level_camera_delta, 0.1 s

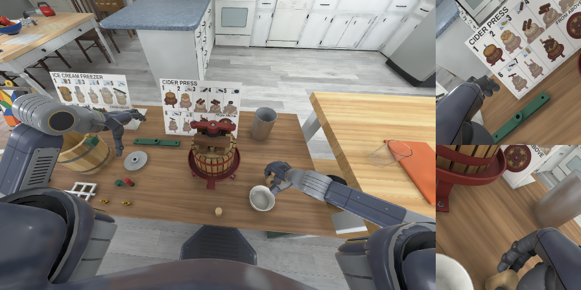R 234 614 255, 0 100 1, -27 -1 96, 18, tips 15 29 124, 24 59 125, 6 64 125, -10 40 61, -21 40 55. L -301 407 325, 0 100 0, -18 0 -98, 96, tips 15 34 109, 21 -126 109, 4 -128 111, -13 -128 107, -30 -122 87. Base. Head 5 54. Camera 670, 0 81 58, 100 0 0

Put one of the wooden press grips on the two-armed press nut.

R492468503500500500485t502520493i498489496m500489496r500500498l500500499 L500500500t500501499i500500500r500500500l500499500 E499500
